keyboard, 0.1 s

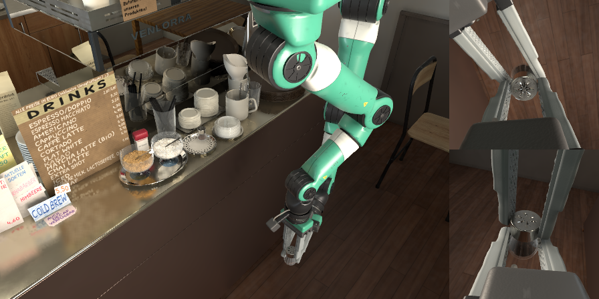R 181 926 714, -45 39 -80, -87 0 49, 30. L 179 896 712, 0 100 0, 63 0 -78, 31. Base. Camera 1838, 0 61 79, 100 1 0

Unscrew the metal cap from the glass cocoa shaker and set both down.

R> x29 L> x31
